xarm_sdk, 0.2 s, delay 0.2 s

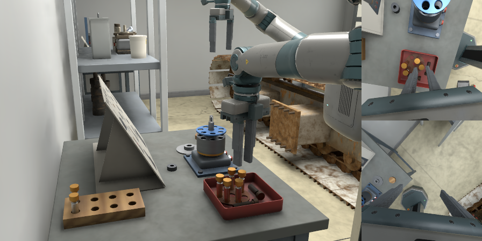R 441 -458 333, 0 0 -100, -64 -77 0, 128. L 493 219 104, 0 -1 -100, -86 -52 0, 27. Base. Camera 703 1032 470, -5 -95 -30, -100 6 -1
right.set_servo_cartesian([441.3, -458.1, 332.8, -179.8, -0.1, -40.0])
right.set_gripper_position(850)
left.set_servo_cartesian([493.2, 219.2, 104.4, 179.9, -0.3, -58.8])
left.set_gripper_position(182)
base.move(0.0, 0.0, 0.0)

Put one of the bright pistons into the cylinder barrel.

right.set_servo_cartesian([441.4, -458.5, 332.7, -179.8, -0.1, -40.0])
left.set_servo_cartesian([493.7, 219.3, 98.7, 180.0, -0.1, -59.0])
